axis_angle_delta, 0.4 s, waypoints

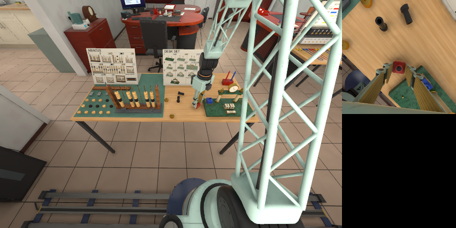R 678 10 797, 0 0 -100, 66 -75 0, 43. Base. Camera 55 211 1447, 62 1 -79, 1 -100 0

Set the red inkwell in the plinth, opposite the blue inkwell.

position: 0.1 -0.5 14.5; rotation: 0.00 -0.01 1.00 9.1; gripper: 3.3
base: 0.0 0.0 0.0
